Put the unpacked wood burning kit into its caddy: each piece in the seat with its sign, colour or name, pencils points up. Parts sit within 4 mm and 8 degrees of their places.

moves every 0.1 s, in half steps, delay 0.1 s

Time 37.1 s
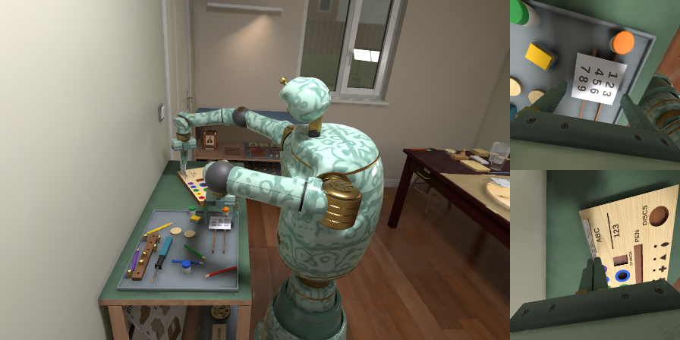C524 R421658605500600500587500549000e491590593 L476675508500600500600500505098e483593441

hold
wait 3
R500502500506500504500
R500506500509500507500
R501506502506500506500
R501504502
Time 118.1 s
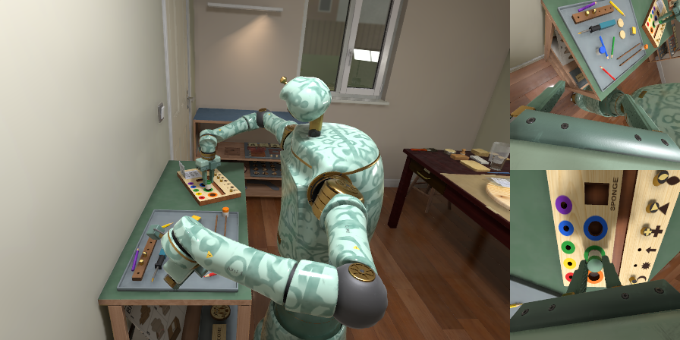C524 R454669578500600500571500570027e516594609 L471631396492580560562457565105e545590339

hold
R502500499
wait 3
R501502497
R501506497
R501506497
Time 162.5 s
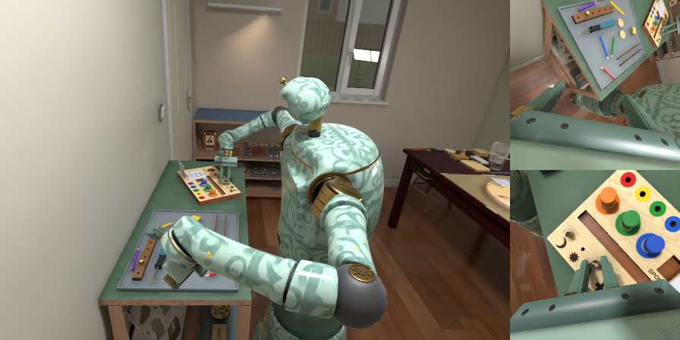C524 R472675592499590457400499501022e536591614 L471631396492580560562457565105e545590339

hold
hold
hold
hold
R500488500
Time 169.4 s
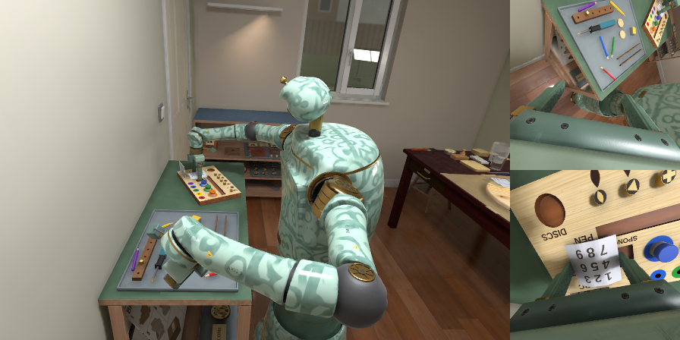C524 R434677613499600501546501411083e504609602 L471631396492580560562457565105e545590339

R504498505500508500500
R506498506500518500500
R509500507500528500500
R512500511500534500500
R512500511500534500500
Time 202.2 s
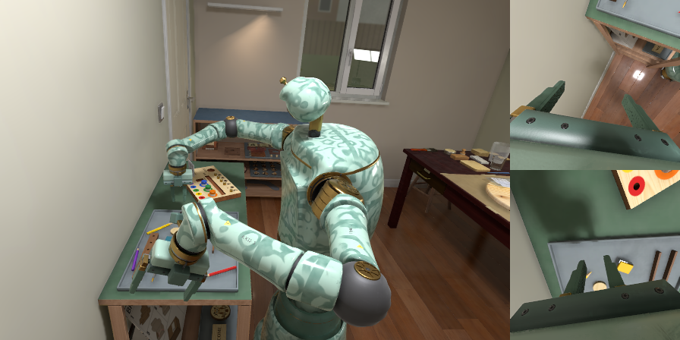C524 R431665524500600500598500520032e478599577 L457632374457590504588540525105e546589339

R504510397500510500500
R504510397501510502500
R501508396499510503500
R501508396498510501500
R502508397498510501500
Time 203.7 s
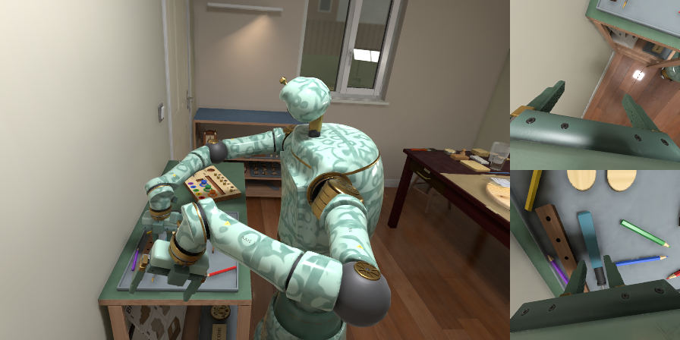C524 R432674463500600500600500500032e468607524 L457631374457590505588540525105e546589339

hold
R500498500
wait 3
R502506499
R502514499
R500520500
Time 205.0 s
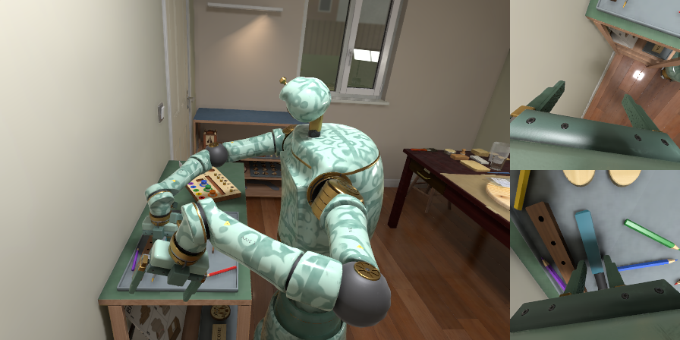C524 R431679463500600500600500499032e469610523 L457631374457590505588540525105e546589339

R501500502498500501484
hold
hold
hold
hold
R500498500
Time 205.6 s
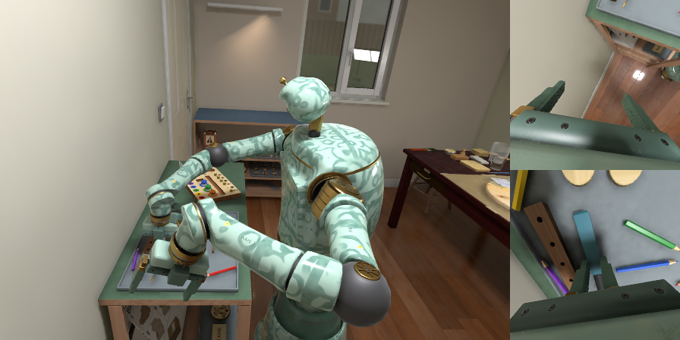C524 R432679463500600500600500499020e469610524 L457631374457590505588540525105e546589339

R500498500500500500500
hold
hold
R501490502
R501480504500504500500
R504470511500514500500
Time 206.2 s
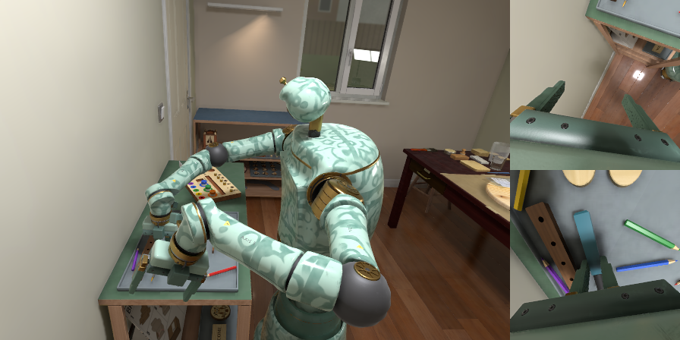C524 R431678464500600500600500499020e469610524 L457632374457590505588540525105e546589339

R509466525500522500500
R513470542500530500500e493494553
R516476556500536500500
R516484562500536500500
R516488562499536498500
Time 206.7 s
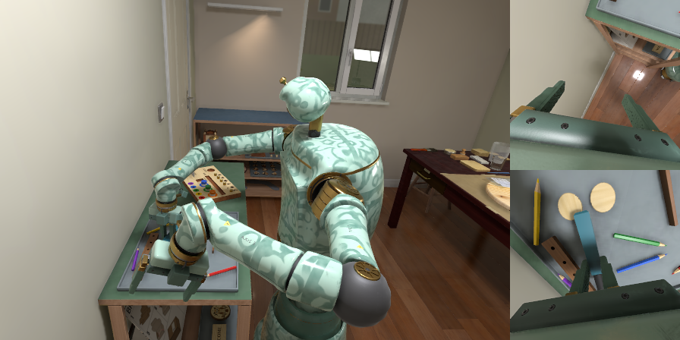C524 R434671474499600500596501473020e467607535 L457631374457590505588540525105e546589339

R518492564499536498500
R518494564500536500500
R516494564500536500500
R516494564501536497500
R518494564501538497500
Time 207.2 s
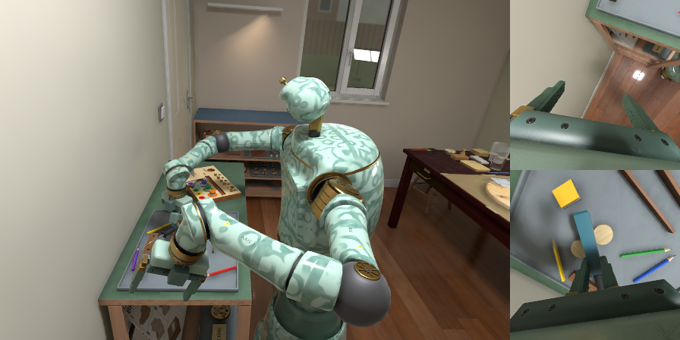C524 R439669493500600500579500439020e471608558 L457631374457590505588540525105e546589339

R518494562500538500500
R518492564500536500500
R518492564500536500500
R516494562500536500500
R516494562499536498500
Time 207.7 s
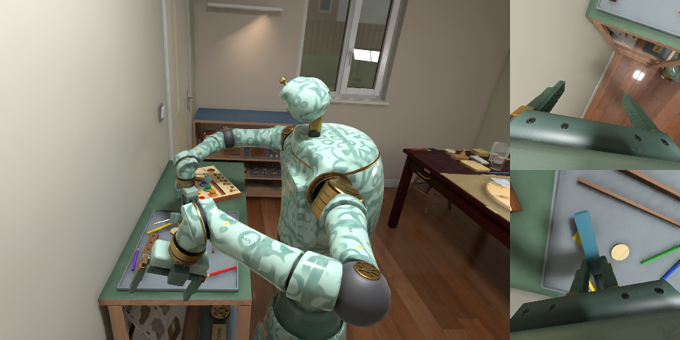C524 R444668509499600500555500417020e476608571 L457631374457590505588540525105e546589339

R518494564499536498500
R518494564502536499500
R518494564502536499500
R516494562500536500500
R516492562500536500500
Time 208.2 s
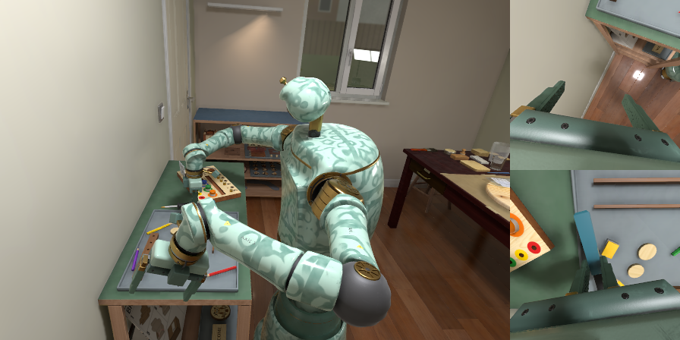C524 R448666526499600500523500403020e486608586 L457631374457590505588540525105e546589339

R518494564499536498500
R518494564499536498500
R516494564500536500500
R516494562500536500500
R518494562502536499500
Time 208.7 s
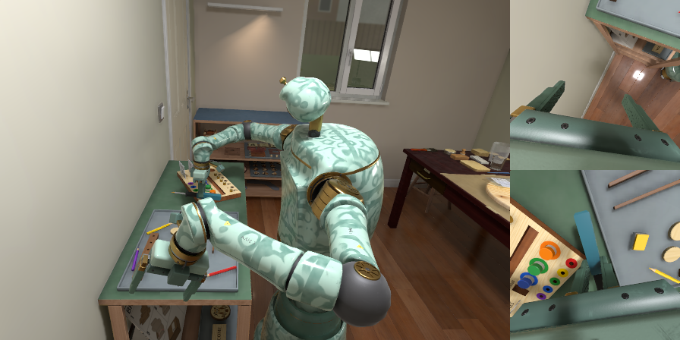C524 R453665544500600499488499401020e498607598 L457631374457590505588540525105e546589339

R518492562502536499500
R518492564500536500500
R516494564500536500500
R516494564500536500500
R518494564500536500500
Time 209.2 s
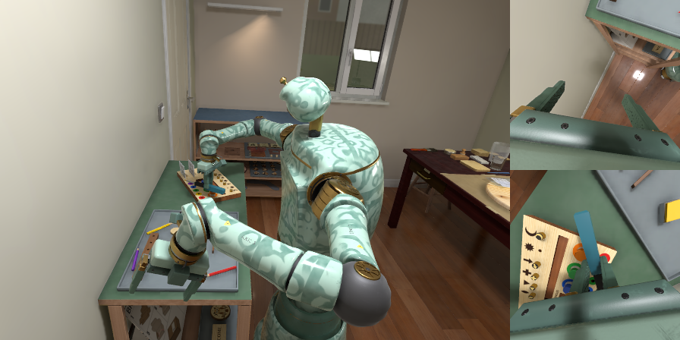C524 R457664561500600500455500411020e511603607 L457631374457590505588540525105e546589339

R518496564500536500500
R518502562500536500500
R516508562500536500500
R514518557500536500500
R513526548500534500500
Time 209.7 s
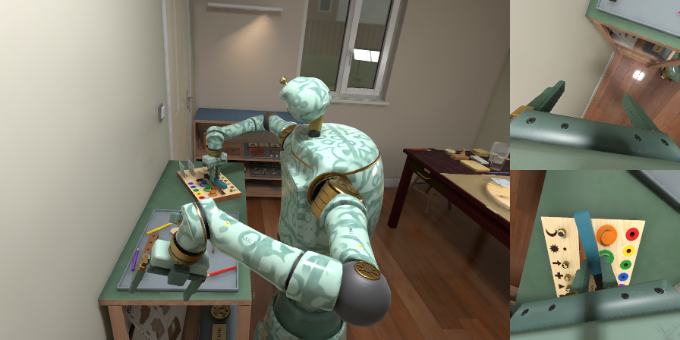C524 R462665579499600500427499432020e524599612 L457631374457590505588540525105e546589339

R510530535502528499500
R507530519502522499500
R503522508500514500500
R503514501500508500500
R502506499500504500500
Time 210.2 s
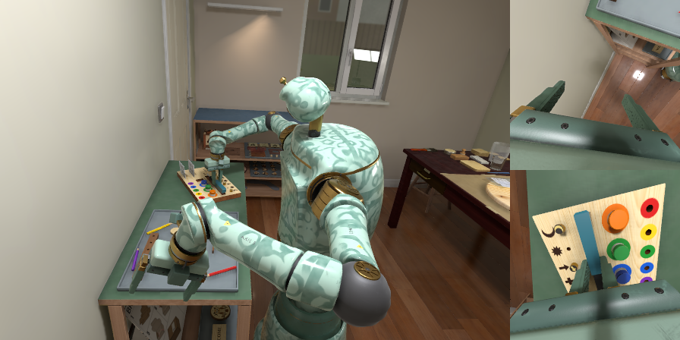C524 R464673585500600500413500450020e527598613 L457631374457590505588540525105e546589339

hold
hold
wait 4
R501500502497500499500
R499502504
hold
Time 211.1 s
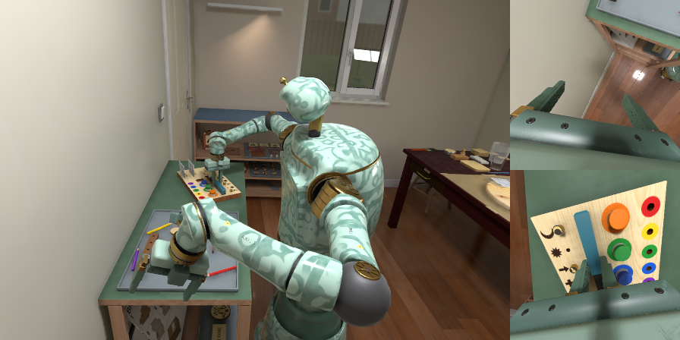C524 R464673586500600499413500450020e527598613 L457631374457590505588540525105e546589339

R501500502
R503500501
R503502501
R502502499
R500502500
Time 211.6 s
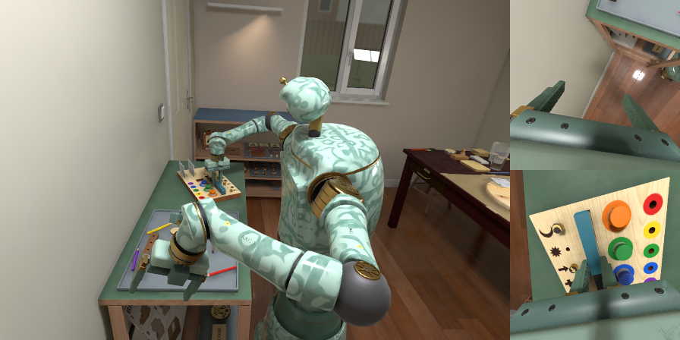C524 R464674586500600499413500450020e527598613 L457631374457590505588540525105e546589339

R500504500
R502506499
hold
hold
hold
R500502500
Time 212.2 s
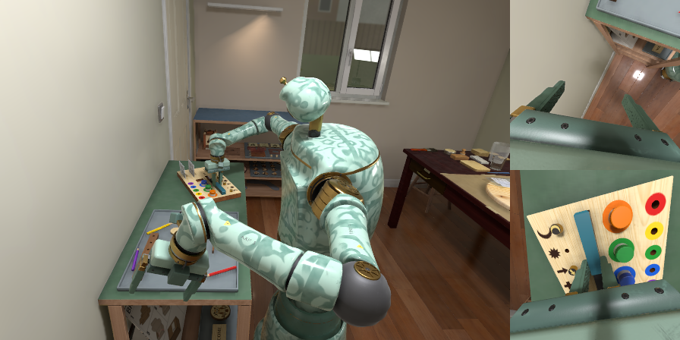C524 R464675586500600499413500450020e527599612 L457631374457590505588540525105e546589339

R500506500500500500510
R500504500500500500508
hold
hold
hold
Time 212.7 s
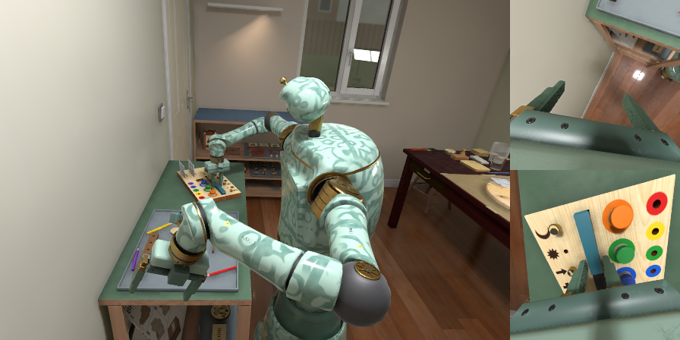C524 R464676586500600499413500450028e527599612 L457631374457590505588540525105e546589339

hold
R503488501
R501476497
R495464479500498500500
R487458456500496500525
R475470430500494500500
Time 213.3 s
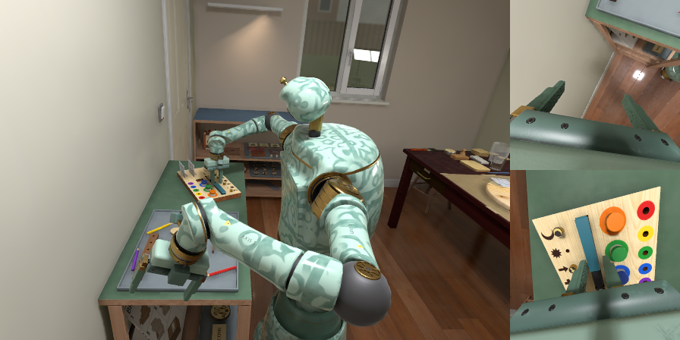C524 R463670583500600499414500449028e527598612 L457631374457590504588540525105e546589339

R469486407500492500500
R468496399500492500500
R468502397500492500500
R468504397500492500500
R468502399500492500500e423522449
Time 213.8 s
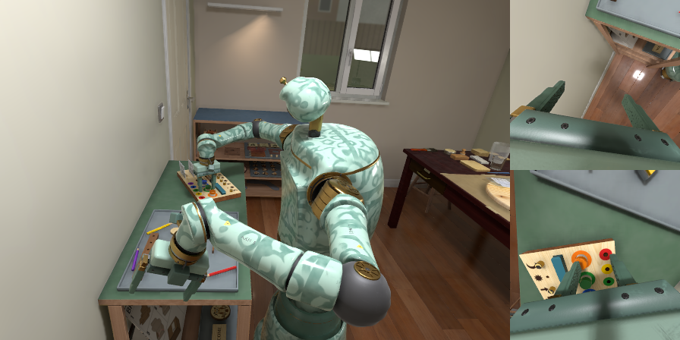C524 R453668554501600500418500443053e506608603 L457631374457590504588540525105e546588339

R468502399500492500500
R468502399501492502500
R467504399499492503500
R467502399498492501500
R468502399500492500500
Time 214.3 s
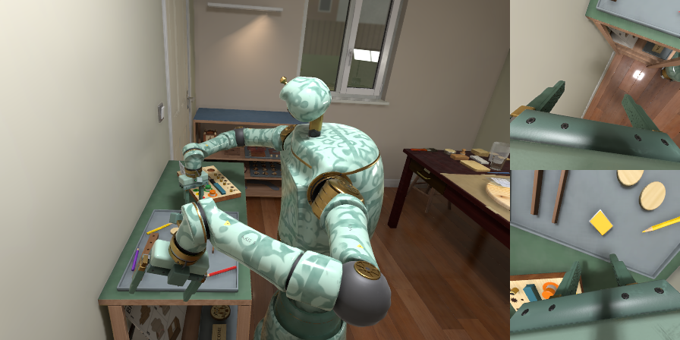C524 R444669526501600500423500437053e486613584 L457631374457590504588540525105e546588339

R468502399501492502500
R470506403499492503500
R472510408499492503500
R476518426499494503500
R483524447498494501500
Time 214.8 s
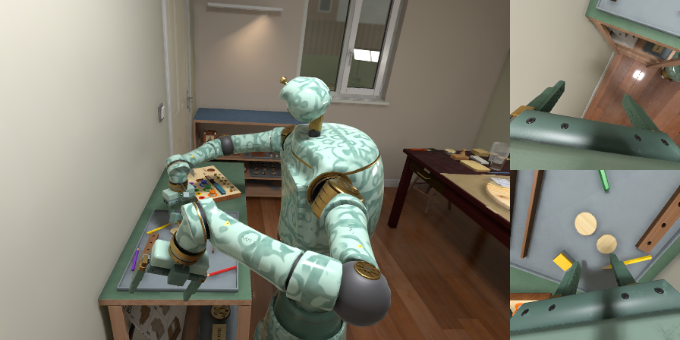C524 R436671502500600500427500432053e475615565 L457631374457590504588540525105e546588339

R492526471
R496520489501498502500
R499510498
hold
R501500502
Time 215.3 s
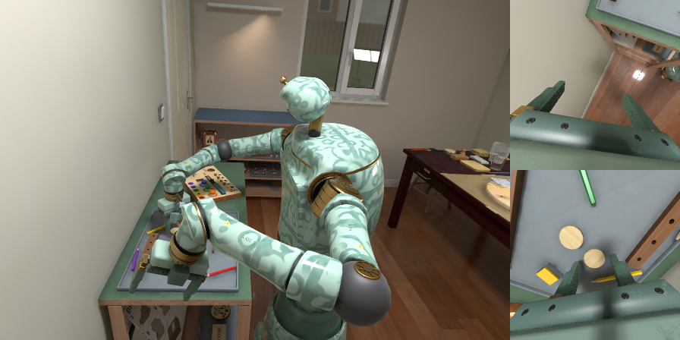C524 R434676497500600500429500430053e473618557 L457631374457590505588540525105e546588339

hold
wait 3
R501504502
R501510502
R501514502
R500516500
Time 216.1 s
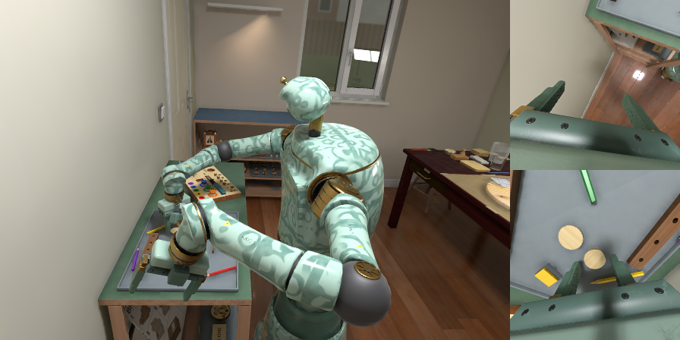C524 R434678497500600500429500430053e473618557 L457631374457590505588540525105e546588339

R500512500
R500508500
hold
R503500501
R503500501500500500485
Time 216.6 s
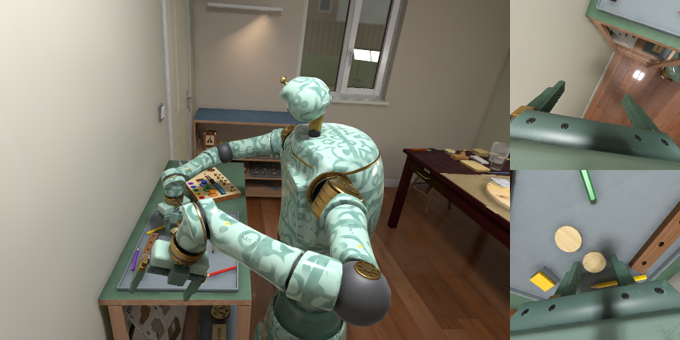C524 R434681497500600500429500430053e474620557 L457631374457590505588540525105e546588339

hold
R500498500
R500498500
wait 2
R501488502
R502478506
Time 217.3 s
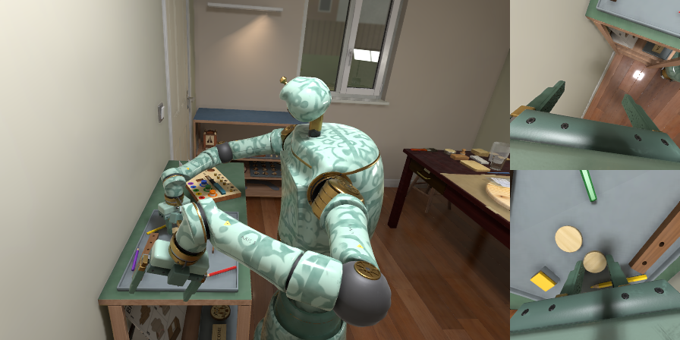C524 R434681497500600500429500430040e474620557 L457631374457590505588540525105e546588339

R504468524
R507462549
R508468578
R511478596
R513486603
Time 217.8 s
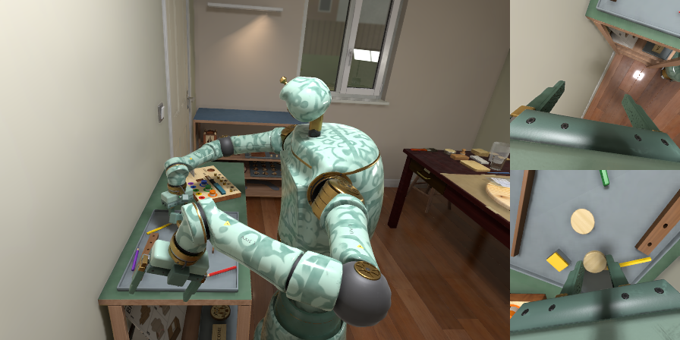C524 R435673507499600500429500430040e476615567 L457632374457590505588540525105e546588339

R513490603
R512492606
R512492606
R513492603
R513492603
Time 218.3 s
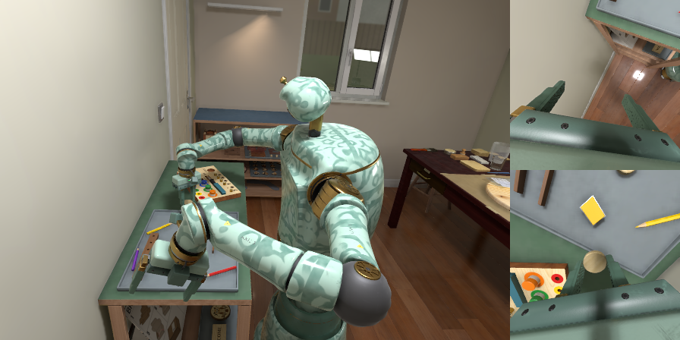C524 R439670536499600500429499430040e489611588 L457631374457590505588540525105e546588339

R511492604
R511492604
R514492605
R512492606
R511492604
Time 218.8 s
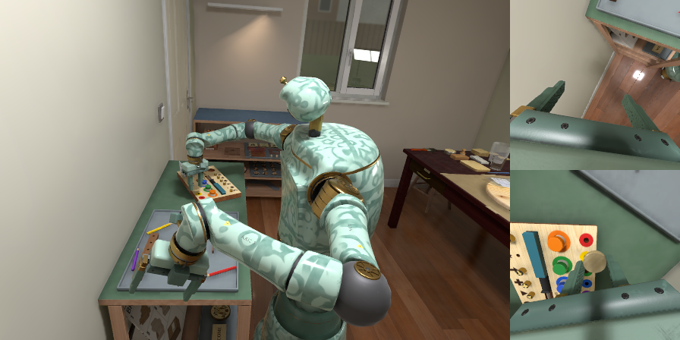C524 R443668568499600500429499430040e507605604 L457631374457590505588540525105e546588339

R513492603
R514492605
R512492606
R511492604
R511492604
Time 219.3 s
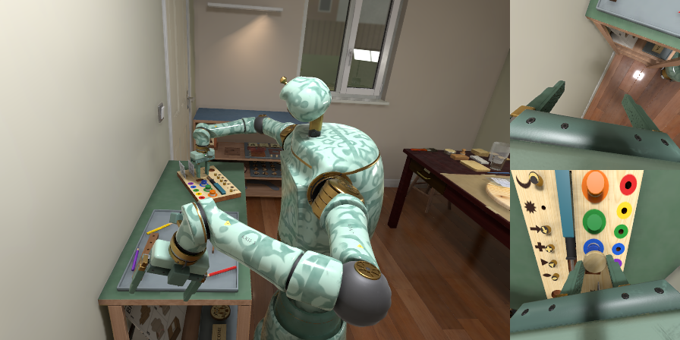C524 R446666597499600500429499430040e517601609 L457631374457590505588540525105e546588339

R513492603
R513496603502500499500
R512506600
R511518592
R508532569
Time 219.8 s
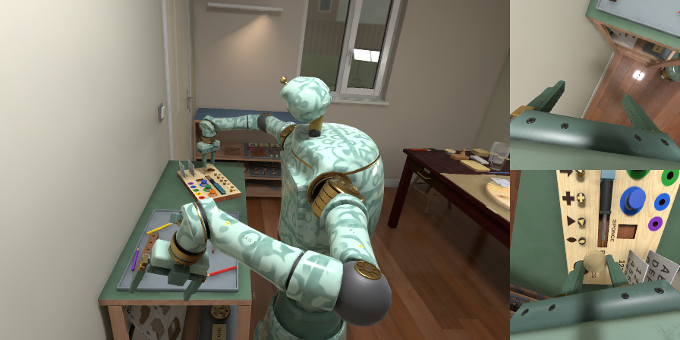C524 R449665623500600500429499430040e519600610 L457631374457590505588540525105e546588339

R505540545
R503536520
R500524506
hold
R500502500500500500500
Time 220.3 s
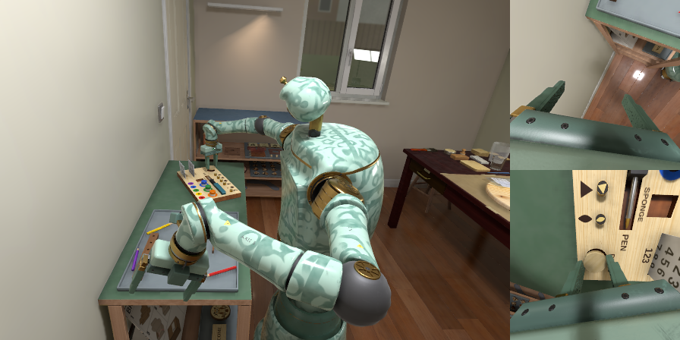C524 R450674634500600500429500430040e516603609 L457631374457590505588540525105e546588339

hold
hold
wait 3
R499502498
R499504496
R499506498
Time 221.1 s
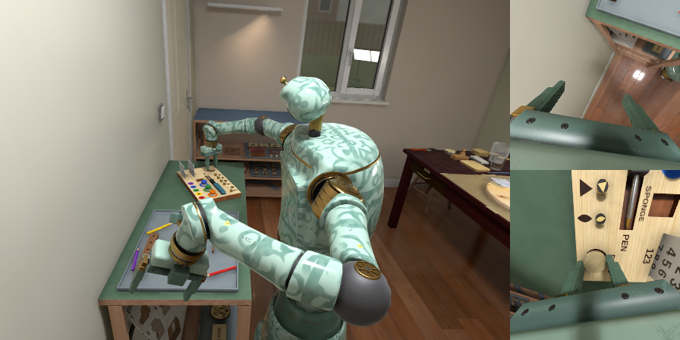C524 R450674634500600500429500430040e516603609 L457631374457590505588540525105e546588339

R500506500
R500508500
R500508500
hold
hold
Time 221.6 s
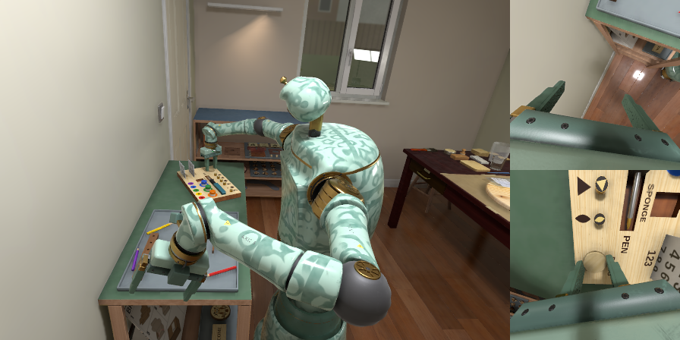C524 R450676634500600500429500430040e515604608 L457631374457590505588540525105e546588339

hold
hold
R502500499498500501509
hold
hold
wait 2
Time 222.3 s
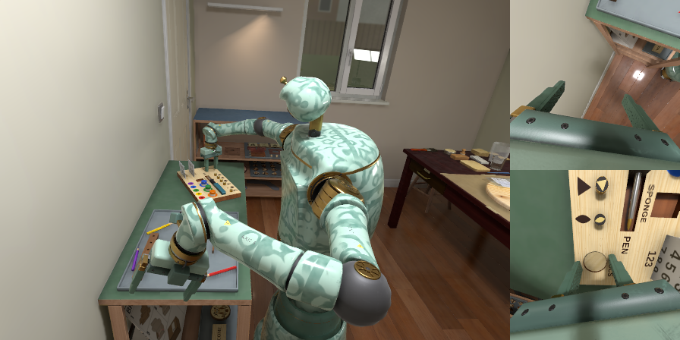C524 R450677634499600499429499430049e515604608 L457631374457590505588540525105e546588339

hold
R499488498
R499476492500498500491
R500468470502496499500
R502464444500494500500
R501472419500492500500
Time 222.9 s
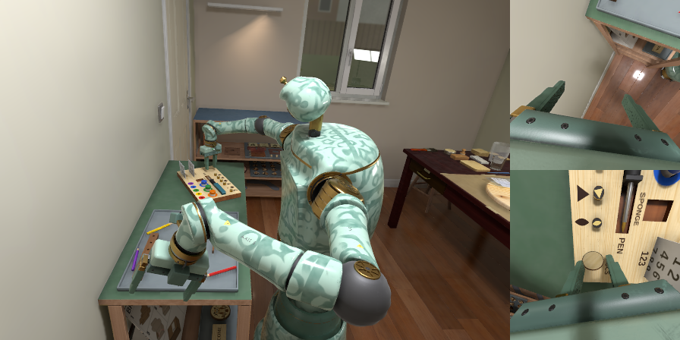C524 R450671629500600500430500428040e519601610 L457631374457590504588540525105e546588339

R503482399500490500500
R502490391500490500500
R502492391498490501500
R500494392497490499500
R500494392497490499500
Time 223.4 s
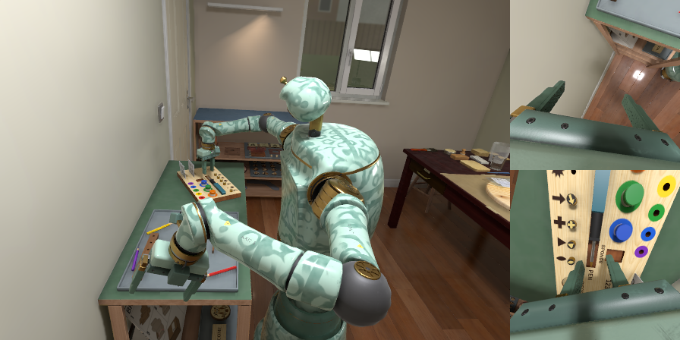C524 R450667604499600500437500423040e521600611 L457631374457590505588540525105e546588339

R500494392500490500500
R502492393500490500500e468504488
R502492393497490499500 Le501496497
R501492394497490499500
R501494394500490500500
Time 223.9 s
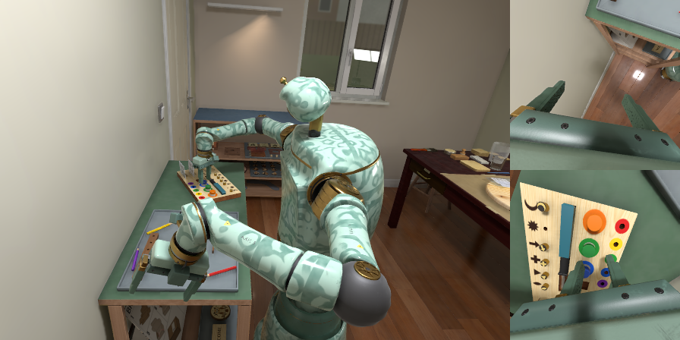C524 R450665572500600500445500416040e511602606 L457631374457590504588540525105e546588339

R501494394500490500500
R500492392498490501500
R501492394498490501500
R502494393500490500500
R502496393500488500500
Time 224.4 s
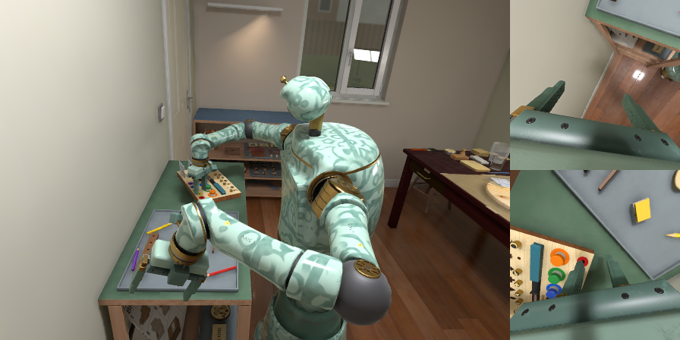C524 R450664542499600500453500412040e495607595 L457631374457590504588540525105e546588339

R501506396500490500500
R501518406497492499500
R501532430498492501500
R501540455500492500500
R501534478
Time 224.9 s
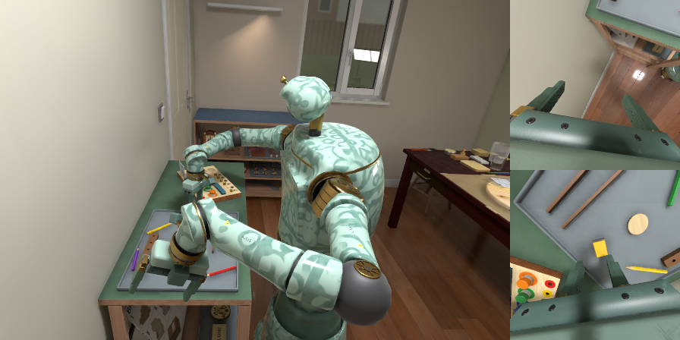C524 R450668519500600500461500408040e484612582 L457632374457590504588540525105e546588339

R502524493498498501500
R502512499
hold
hold
hold
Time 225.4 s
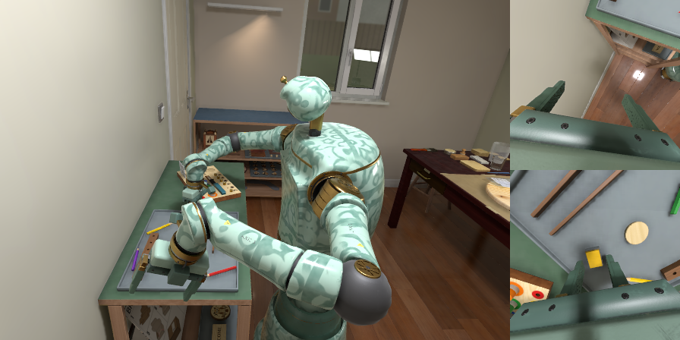C524 R450674516500600500463500407040e483615580 L457631374457590505588540525105e546588339

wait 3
R501506502
R501514502
R501520502
R500520500500502500500
R500516500
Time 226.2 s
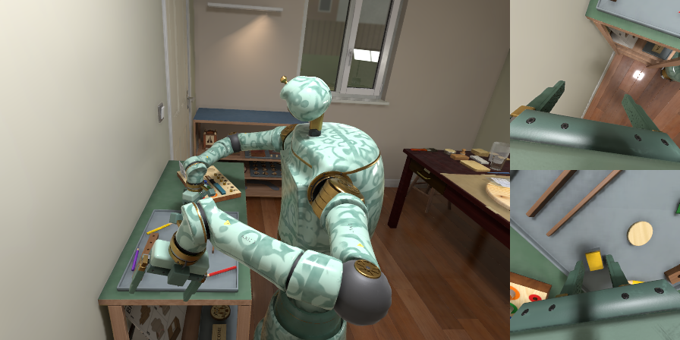C524 R450678516500600500462500407040e484617580 L457631374457590505588540525105e546588339

R500512500
hold
hold
R501498502500500500486
hold
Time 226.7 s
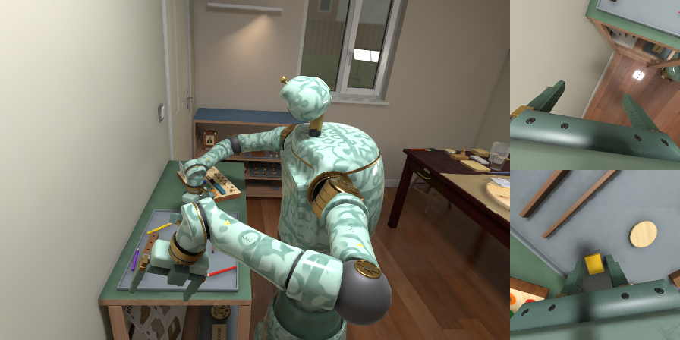C524 R450679516500600500462500407040e484618579 L457631374457590505588540525105e546588339

hold
hold
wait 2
R501488502500498500500
R501478508500496500500
R497474535500488500500
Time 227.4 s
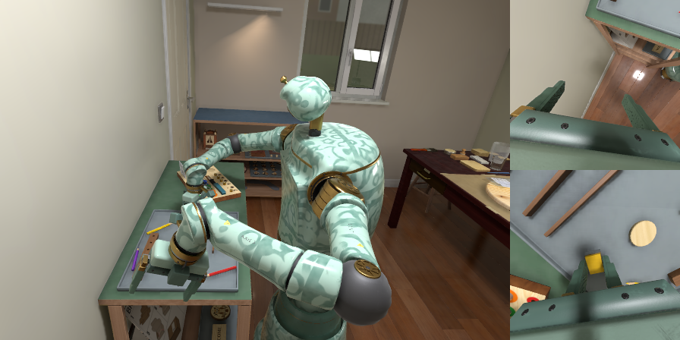C524 R450678517500600500463500407028e484617580 L457631374457590505588540525105e546588339

R493474564500480500500
R491476588500474500500
R489480601500470500500
R487482608502470499500
R487482608502470499500
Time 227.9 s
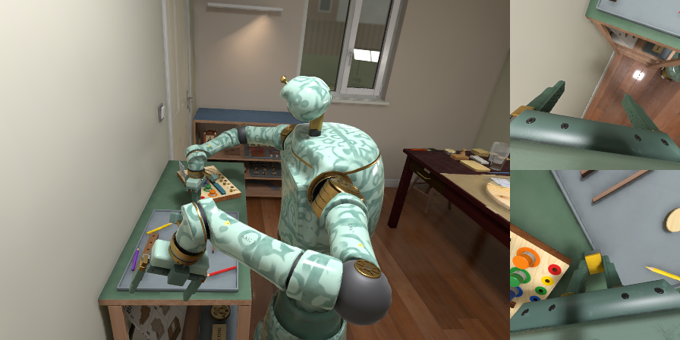C524 R447671538500600500485500401028e492610592 L457631374457590505588540525105e546588339

R488482610500470500500
R487482608501468502500
R487484608503468501500
R487484608502470499500
R487482608500470500500
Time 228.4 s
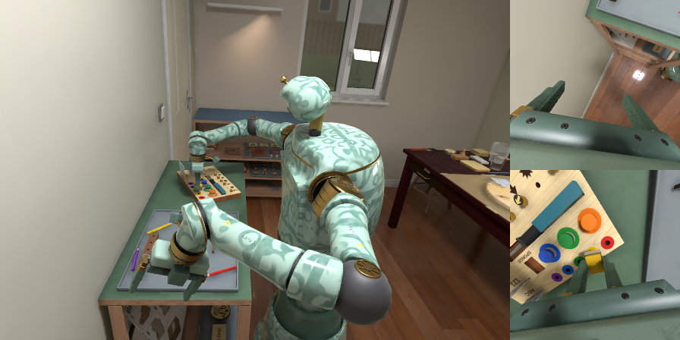C524 R444667568500600500514500401028e505603603 L457631374457590505588540525105e546588339

R489486608500468500500
R489496608502468499500
R489506600502470499500
R491524575502476499500
R495538551503480501500
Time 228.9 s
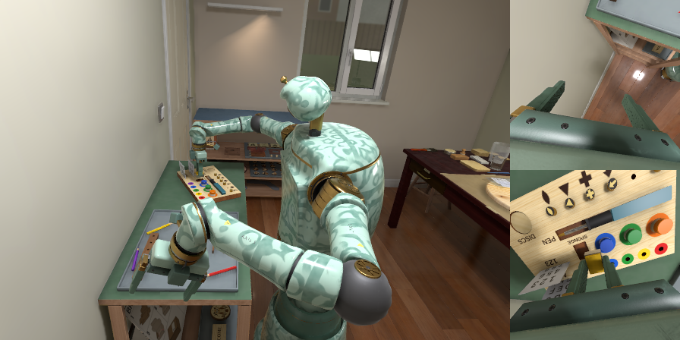C524 R441666597500600499541499409028e511600607 L457631374457590505588540525105e546588339

R498534524501486502500
R501524508500492500500
R501512502
hold
R499498498501500502500
